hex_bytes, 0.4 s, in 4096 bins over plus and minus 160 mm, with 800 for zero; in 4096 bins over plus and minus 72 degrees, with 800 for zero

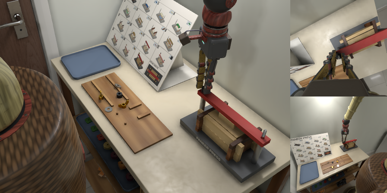R 182 583 724, 0 100 -1, 18 -1 -98, 17. Camera 732, 0 66 75, 100 0 0

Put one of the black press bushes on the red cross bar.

8027FA7FD8098047FFCA8
